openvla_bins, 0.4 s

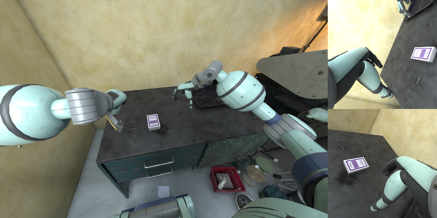R 97 -34 577, 0 77 64, -70 -45 55, 88, tips 15 -5 125, 24 98 125, 6 99 125, -10 40 66. L -189 3 453, -34 43 83, -33 78 -54, 45, tips 15 -6 126, 15 -88 127, 6 -43 72, -10 -40 64. Camera 1203, 0 -77 -64

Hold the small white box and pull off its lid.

96 138 136 127 93 98 234 128 128 128 128 128 128 128 128 128 128 128 128 143 157 136 149 136 179 156 128 128 128 128 128 128 128 128 128 128 128 128
